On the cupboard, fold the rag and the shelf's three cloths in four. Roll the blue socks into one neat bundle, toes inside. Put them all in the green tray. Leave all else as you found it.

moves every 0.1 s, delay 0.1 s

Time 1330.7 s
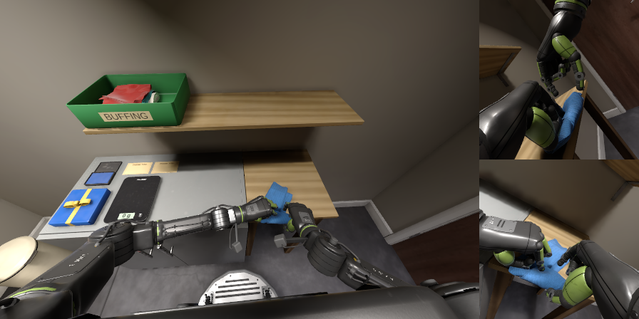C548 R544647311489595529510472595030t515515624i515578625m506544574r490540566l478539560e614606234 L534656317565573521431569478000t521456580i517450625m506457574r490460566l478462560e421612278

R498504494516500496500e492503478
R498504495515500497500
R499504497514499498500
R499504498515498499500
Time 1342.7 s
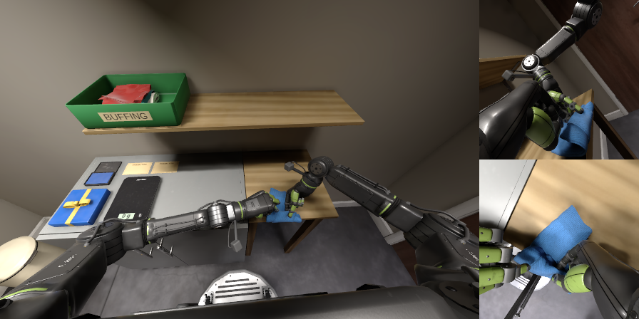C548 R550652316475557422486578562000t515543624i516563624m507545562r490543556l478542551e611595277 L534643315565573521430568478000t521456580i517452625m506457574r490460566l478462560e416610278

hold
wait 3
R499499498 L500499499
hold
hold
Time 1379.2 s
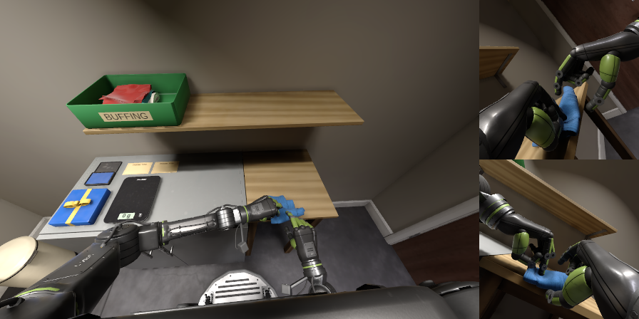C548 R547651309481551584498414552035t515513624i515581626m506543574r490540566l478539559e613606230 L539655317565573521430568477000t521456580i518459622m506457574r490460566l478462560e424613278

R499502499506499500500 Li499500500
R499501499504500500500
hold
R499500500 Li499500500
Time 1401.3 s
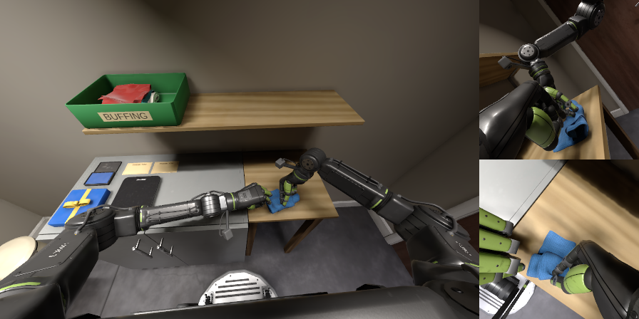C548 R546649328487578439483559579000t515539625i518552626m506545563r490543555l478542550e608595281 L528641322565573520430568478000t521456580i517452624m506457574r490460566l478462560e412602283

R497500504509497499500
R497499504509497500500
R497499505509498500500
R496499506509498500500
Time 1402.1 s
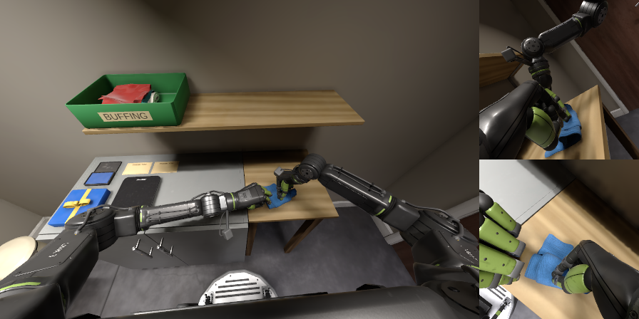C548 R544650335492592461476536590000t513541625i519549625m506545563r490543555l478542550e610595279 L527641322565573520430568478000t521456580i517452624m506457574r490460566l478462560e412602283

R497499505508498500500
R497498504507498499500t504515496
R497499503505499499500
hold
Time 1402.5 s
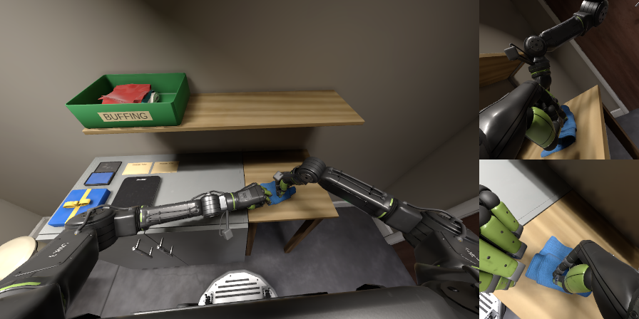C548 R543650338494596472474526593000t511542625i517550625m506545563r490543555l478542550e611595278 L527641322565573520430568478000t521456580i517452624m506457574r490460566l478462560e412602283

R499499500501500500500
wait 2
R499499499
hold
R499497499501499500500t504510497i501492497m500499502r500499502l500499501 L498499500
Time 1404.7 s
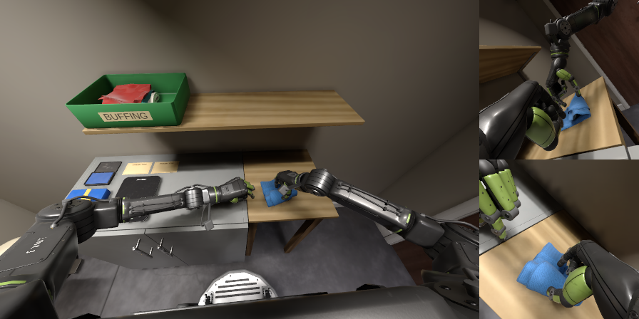C548 R544646338493600496469502595027t515518624i515576625m507544574r490541566l478540559e616594271 L512642328564574521430568477000t521456580i517452624m506457574r490460566l478462560e403593285

R499500498506500500500t500495500i500505500
R499500498507500500500t500495500i500505500
R499499497507500500500t500495500i500504500
R500499498505500500500t500495500i500505500
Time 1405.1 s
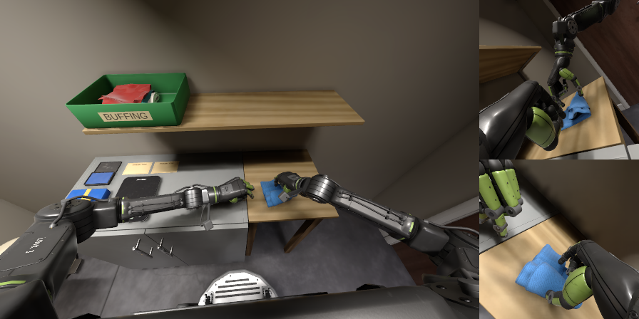C548 R544647338493600505469493595036t514512624i515582625m507544574r490541566l478540559e617594268 L512642329564574521430567477000t521456580i517452624m506457574r490460566l478462560e403592285

R500499499504500500500i500503500
R499499499
hold
hold
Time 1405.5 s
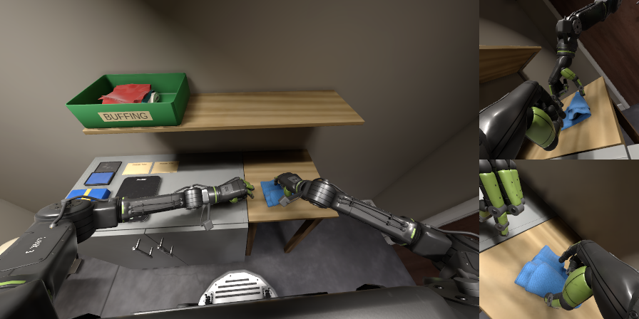C548 R544647338493599511469488594042t515507624i515586625m507544574r490541566l478540559e617595265 L512642329564574521430567477000t521456580i517452624m506457574r490460566l478462560e403592285

hold
R500500497501501501500t500499500
R501501495502501501500i500501500
R502503494503501501500
R502504494504502501500
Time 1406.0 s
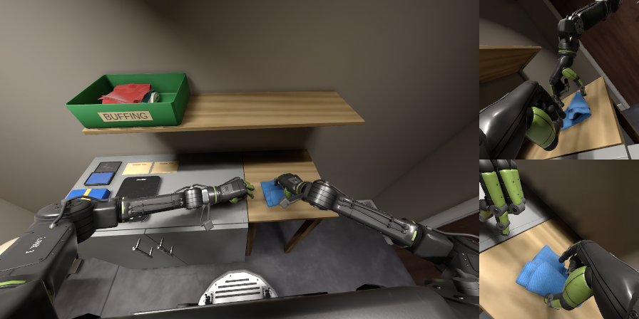C548 R544647338492599512470486594043t515507624i515587625m507544574r490541566l478540559e618595264 L512642329564574521430567477000t521456580i517452624m506457574r490460566l478462560e403592285

R501505495504501501500
R499505497503500501500
R499505498503500501500
R499506498503500501500
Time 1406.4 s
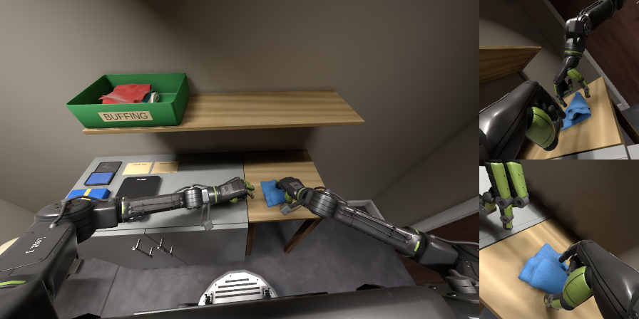C548 R545649336491598517472481594044t515506624i515587625m507544574r490541566l478540559e618596260 L512642329564574521430567477000t521456580i517452624m506457574r490460566l478462560e403592285

R500506499
R500505498502500501500
R500504498503500501500
R499503498503500500500t500501500i500499500
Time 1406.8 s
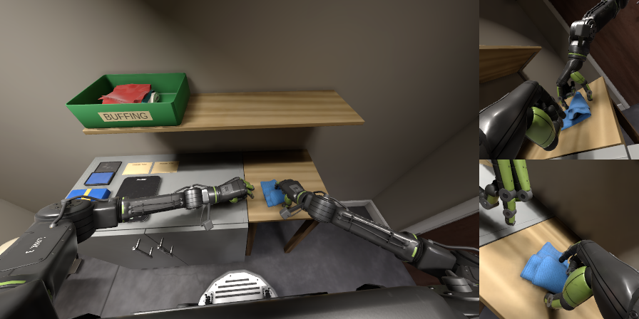C548 R545652336489597521472477593044t515506624i515587625m507544574r490541566l478540559e618598258 L512642329564574521430567477000t521456580i517452624m506457574r490460566l478462560e403592285

R499501499503500500500t501506500i501494500m500500499r500500499
R499499500503500501500t500505500i500495500m500499500r500499500
R499499500t500504500i500496500
R499499500502500501500t500503500i500497500m500500501r500500501
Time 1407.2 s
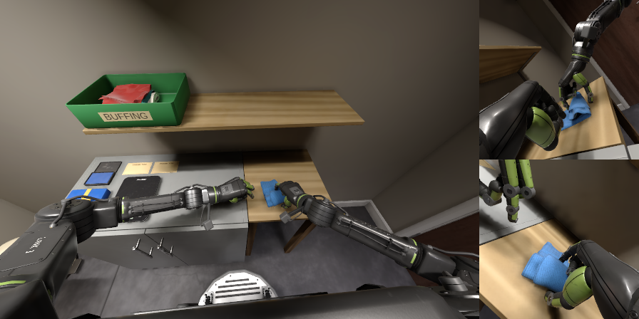C548 R545653336488596525472472592037t515510624i515583625m507544574r490540566l478540559e617599256 L512642329564574521430567477000t521456580i517452624m506457574r490460566l478462560e403592285

R499499500502500501500i500496500m499500500r500501500e500500499
R499499500502500500500t500503500
R499499500503500500500i500497500
R499500500503500501500t501508499i501492499m501500498r500500498l501500499
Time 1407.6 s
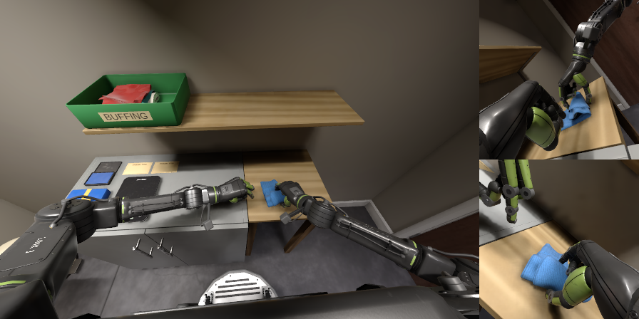C548 R545653337488595528472470591032t515513624i515579625m506543574r490541566l478540559e617600255 L512642329564574521430567477000t521456580i517452624m506457574r490460566l478462560e403592285

R499500500503500501500t501512499i501488499m501500497r500500497l501500497
R499499500503500501500t501512499i501489499m500500497r500500497
R499499500503500501500t500509499i500491499m500500497r500500497l500500498
R499499500503500501500t500508499i500493499m500500497r500500497l500500498
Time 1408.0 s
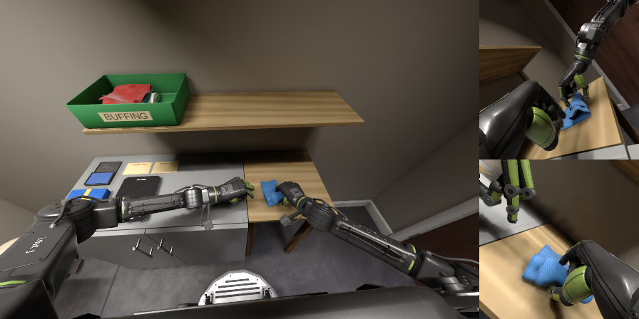C548 R544654337486594532473465590016t516524623i516568624m506543571r490540563l479540557e617601253 L512642329564574521430567477000t521456580i517452624m506457574r490460566l478462560e403593285

R499499500503500501500t500506499i500494499m500500497r500500497l500500498
R500499500503500501500t500506499i500495499m500500497r500500497l500501498
R500499500503500500500m500500497r500501497l500501498
Rt500502500i500498500m500500497l500501498
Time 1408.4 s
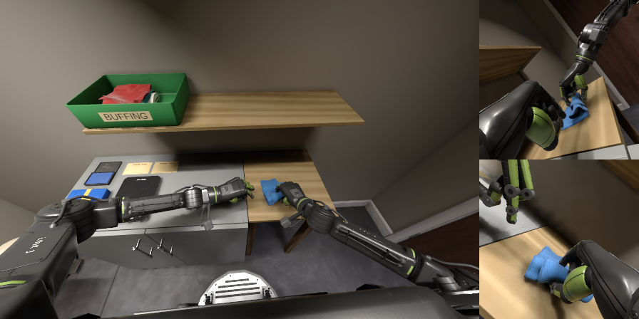C548 R544654338485592536473461588006t516531623i516561624m506543567r490540560l479540554e616603251 L512642329564574521430567477000t521456580i517452624m506457574r490460566l478462560e403593285

Rt500500501i500500501m500501498
R499499499t500499501i500500501m500501500r499501500
Rm500501502r500500502l500499501
Rm500500504r500500503l501499503
Rt500503500i500497500m500500504r500500503
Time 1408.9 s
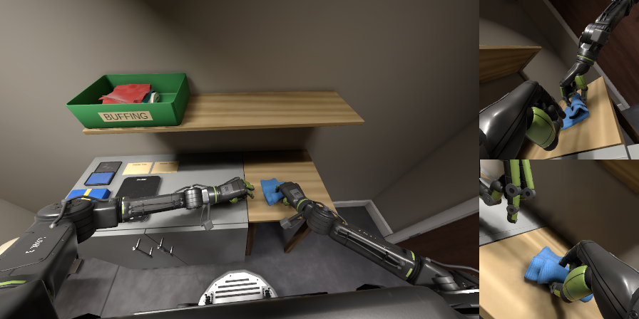C548 R544654338485591537473460588009t515529624i516563625m507544566r490541559l478540553e616603250 L512642329564574521430567477000t521456580i517452624m506457574r490460566l478462560e403593285

R499498499t501507498i501493498m500500502
R499497500t501511497i501490497m500500498r500500498l500501499
R500497500t501510497i501490497m500500497l500500498
Rt501509498m500500497l500500498
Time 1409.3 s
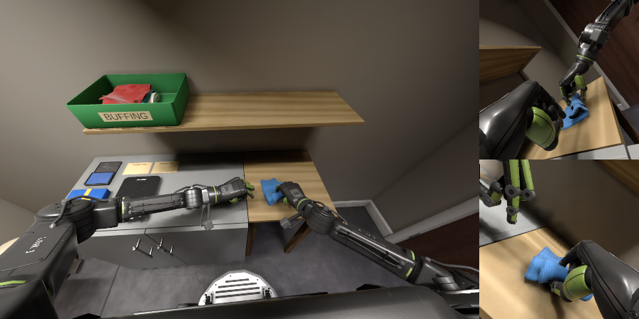C548 R544653338485591537473460588004t515532623i516560624m507544568r490541561l479540555e616603250 L512642329564574521430567477000t521456580i517452624m506457574r490460566l478462560e403593285

Rm500500497r500501497l500501498
Rl500501498
Rt501509498m500501498
Rr499501499
Ri501491497
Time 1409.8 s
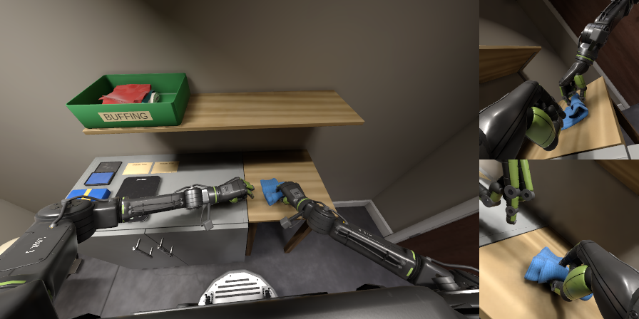C548 R544653338485591537473460588004t515533624i516559625m507545563r490542556l478541551e616603250 L512642329564574521430567477000t521456580i517452624m506457574r490460566l478462560e403593285

Rt501510497
hold
R499498499499501500500
R499497499497501500500
R499496498493501499500
R500496498490501498500
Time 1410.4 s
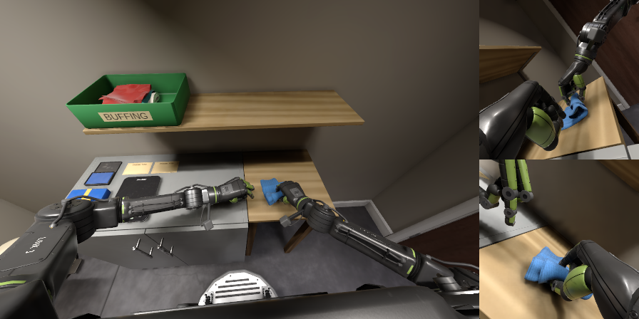C548 R544653338485593534474463589004t515533624i516559625m507545563r490543556l478541551e616602251 L512642329564574521430567477000t521456580i517452624m506457574r490460566l478462560e403593285

R500495498488502497500
R500495497485502497500
R500495497484502497500
R500494497483502496500
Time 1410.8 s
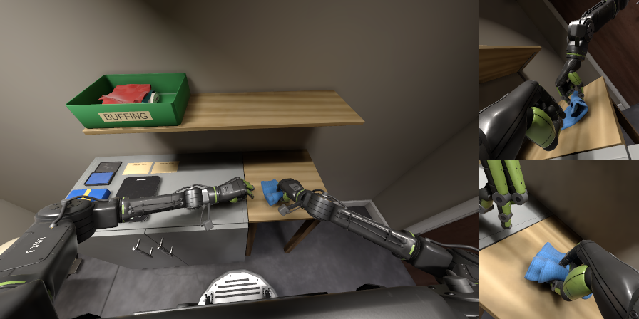C548 R545651336490598515476483595004t515533624i516559624m507545563r489543556l478541551e617598259 L512642329564574521430567477000t521456580i517452624m506457574r490460566l478462560e403593285

R500494497482502496500
R500496497483501497500e495493523
R500497497484501498500
R501497497484502498500
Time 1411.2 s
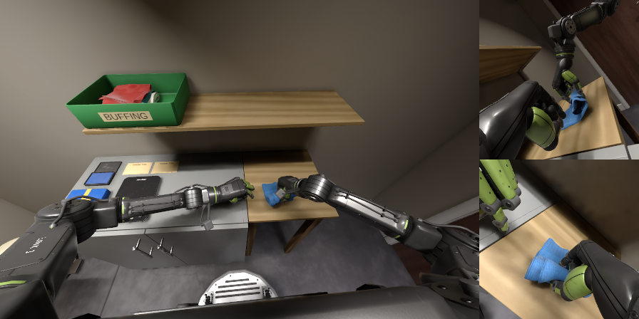C548 R545650334495599490478509597004t514533624i516559624m507545563r490543556l478541551e616596269 L512642329564574521430567477000t521456580i517452624m506457574r490460566l478462560e403593285

R500498497485501498500
R500500497486501499500
R500500497485501499500
R500500497484501499500
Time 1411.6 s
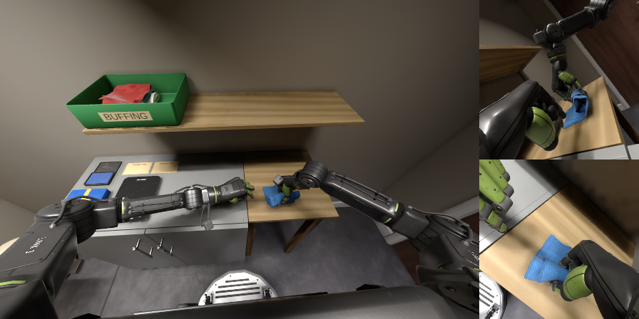C548 R545650332496594467480532593004t514533624i516559624m507545563r490543556l478541551e612595275 L512642328564574521430567477000t521456580i517452624m506457574r490460566l478462560e403593285

R500501497484501499500
R500501496484501499500
R500501496484501499500
R501501496484501499500
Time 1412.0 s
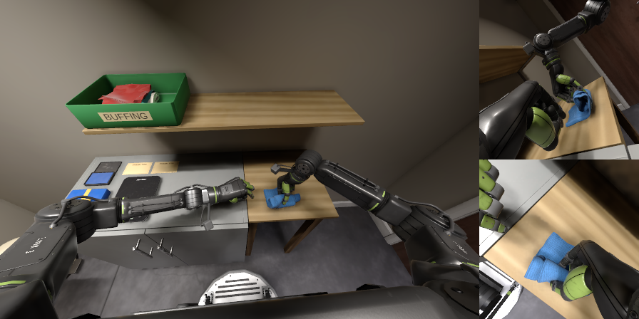C548 R545650330496585447482551584004t514533624i516559624m507545563r489543556l478541551e607596282 L512642328564574521430567477000t521456580i517452624m506457574r490460566l478462560e403593285

R500502496485501499500
R500501496485501499500
R500501496486500499500
R500501497489500499500
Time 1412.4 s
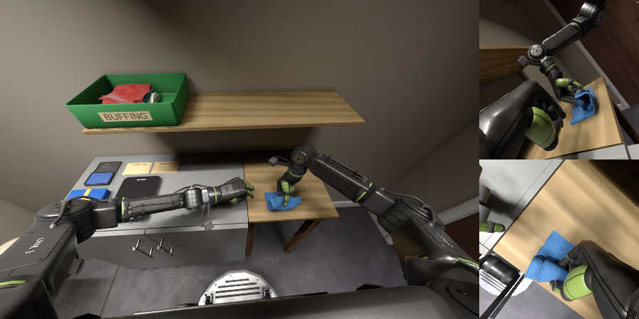C548 R546650328496568427483572567004t514533624i516559624m507545563r489543556l478541551e602597287 L512642328564574521430567477000t521456580i517452624m506457574r490460566l478462560e403593285

R500501497490501500500
R500500497492501500500
R500500497495500499500
R500500498497500499500
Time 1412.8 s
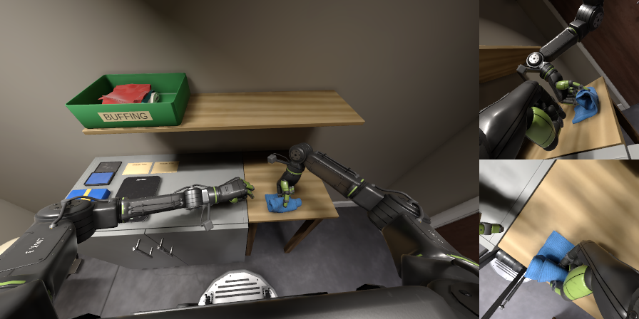C548 R546650326495557418484581557004t514533624i516558624m507545563r489543556l478541551e598597290 L512642328564574521430567477000t521456580i517452624m506457574r490460566l478462560e403593284

R500500499498500500500
R500499499
hold
hold
L503497498500500501500
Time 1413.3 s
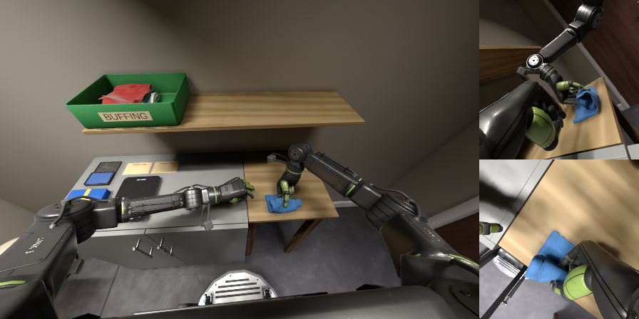C548 R546651326496555416484582555004t514533624i516558624m507545563r490543556l478541551e597597291 L512642328564574521430567477000t521456580i517452624m506457574r490460566l478462560e403593284

R500500500501500500500 L507496496500501502500
R500500501 L512493493499501502500
R500500501502500500500 L515492491499501503500
R499500502 L518491490499502503500
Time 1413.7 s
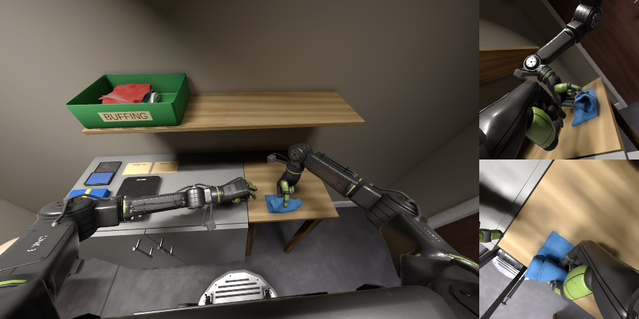C548 R546651327496556417484582555004t514533624i516558624m507545563r489543556l478541551e597597291 L515641327563575520428566477000t521456580i517452624m506457574r490460566l478462560e404592286

R500501502502500500500 L520492490499502503500
R499501502502500500500 L520493492499501503500
R500500502502500500500 L519495494
R500500501 L519497496
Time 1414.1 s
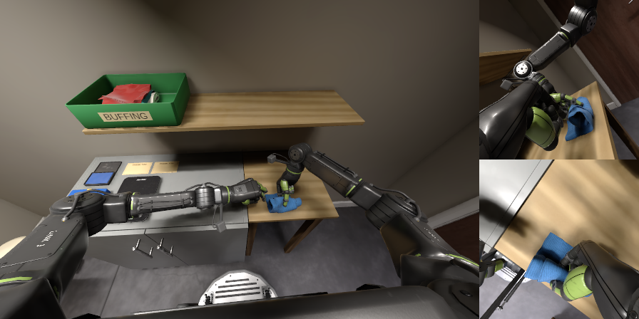C548 R546652328496558419484580558004t514533624i516558624m507545563r490543556l478541551e597597291 L522638323560578517425562478000t521456580i517452624m506457574r490460566l478462560e409592289

R499500500501500500500 L518499497
L518501498
L517502498
L514502499
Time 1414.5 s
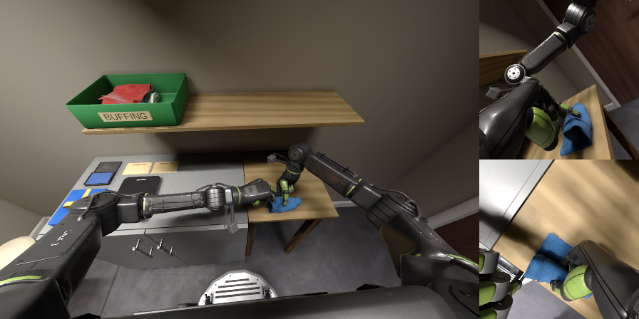C548 R546652329495559420484579559004t514533624i516558624m507545563r490543556l478541551e596598291 L531638322559579517424561478000t521456580i517452624m506457574r490460566l478462560e415596290

L509502499
L504503500
L501505501
L499507502
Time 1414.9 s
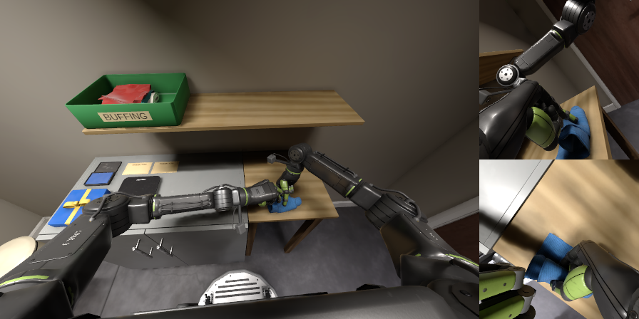C548 R546652329495559420484579559004t514533624i516558624m507545563r490543556l478541551e596598291 L536639322559579517424561478000t521456580i517452624m506457574r490460566l478462560e419598291

L499508503
L499508505
L500509505
R500498499 L499509505
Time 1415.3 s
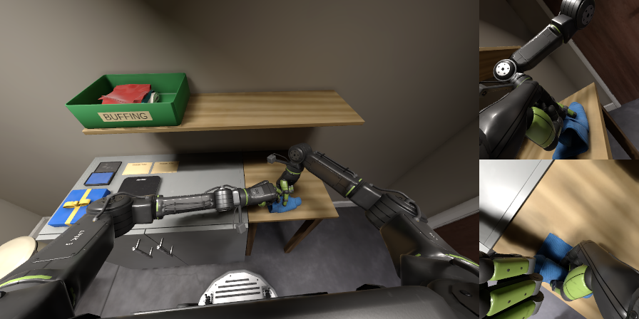C548 R546652329495559420484579559004t514533624i516558624m507545563r489543556l478541551e596598291 L537643324559579517424561478000t521456580i517452624m506457574r490460566l478462560e421599291

L499509506
L499508506
L499506504
L499504502
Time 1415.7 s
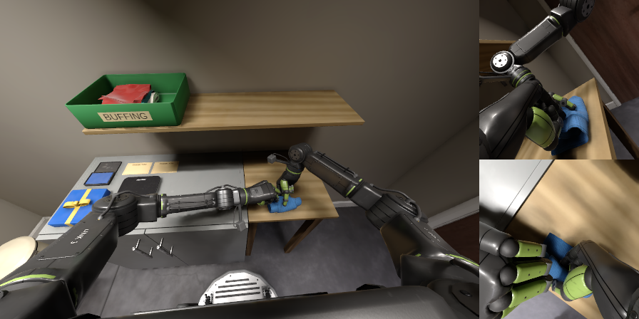C548 R546652329495559420484579559004t514533624i516559624m507545563r490543556l478541551e597597291 L537648327559579517424561478000t521456580i517452624m506457574r490460566l478462560e424599292

R499499499 L499503501
L499501500
hold
hold
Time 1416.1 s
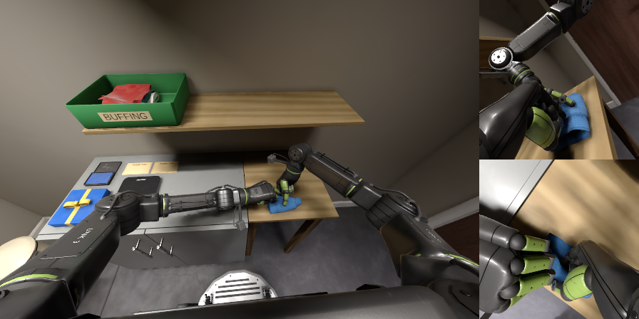C548 R546652329495559420484579559004t515533624i516559624m507545563r489543556l478541551e596598291 L537650328559579517424562478000t521456580i517452624m506457574r490460566l478462560e424599292

Li500501500
hold
L499500499501501500500
L500501500
L500501500
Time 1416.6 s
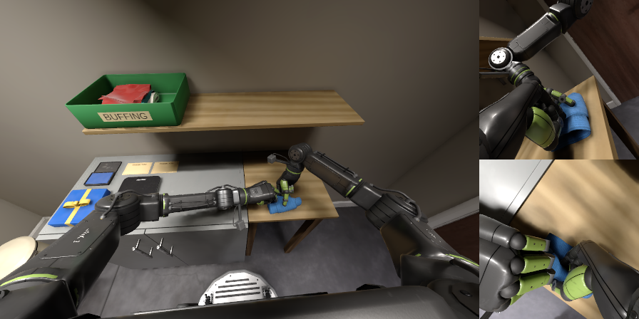C548 R546652329495559420484579559004t515533624i516559624m507545563r490543556l478541551e596598291 L536650328559579517424562479000t521456580i517453624m506457574r490460566l478462560e424598292

R499498499 L500502500500500501500i500499500
R499497498 L500502500
R500496498 L500501500
R500496498t501508498i501493498m500500502r500500501l500500501 L499500500
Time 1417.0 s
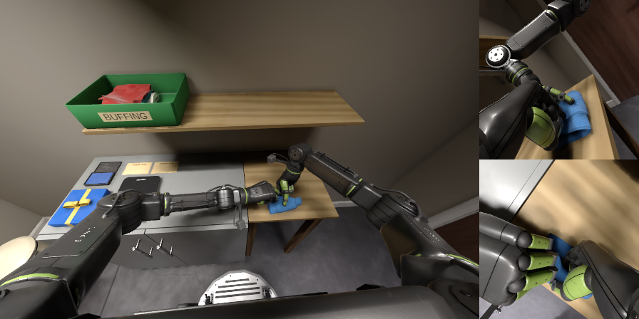C548 R546652328496559420484579559004t515533624i516559625m507545563r490543556l478541551e597597291 L537651329559579517424561479000t521456580i518454624m506457574r490460566l478462560e425598293

R500495498t500501500i500500499m500498504r501497503l501498503 L499500500i500501500
R500495498t500495501i500505501m499499509r501497506l500499505 L499501501i500502499
R499495498t500495501i500505501m500499505r500499507l500499504 Li500503499
R499496498t500491500i500507500r500500505 L500499500i501503499
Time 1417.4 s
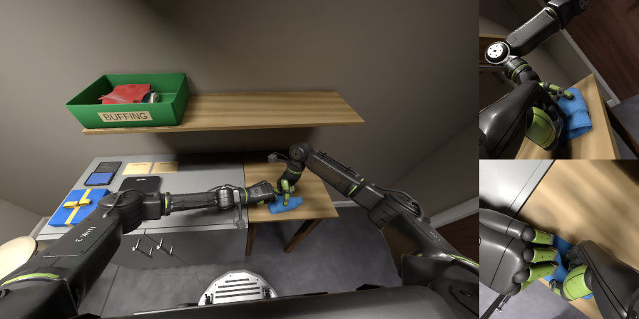C548 R546651328495559420484579559007t515531624i515563625m507543568r490540560l478540554e597597291 L537652329559579517424561479000t521456580i518455624m506457574r490460566l478462560e426598293

R500496498t499496500i499503500m500500502r500501503l500500502 L500499500i500502499
Rt499494500i499508500r500500502
R500497499t500496500i500506499m500500502l501500502 Li500501499
Rt500497500m500500502 L499499499i500499501
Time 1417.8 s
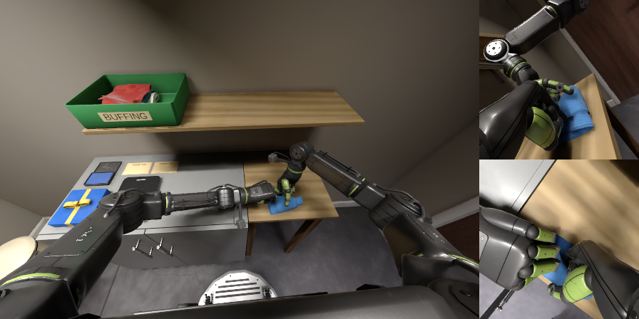C548 R546649328496559420484579559020t515523625i515573626m506543572r490540566l478540558e598597290 L537652330559579517424561479000t521456580i518458622m506457574r490460566l478462560e426598293

Ri500499500m500500502 Li499495502
R499499499l500499501 Li499495502
Ri500497501
hold
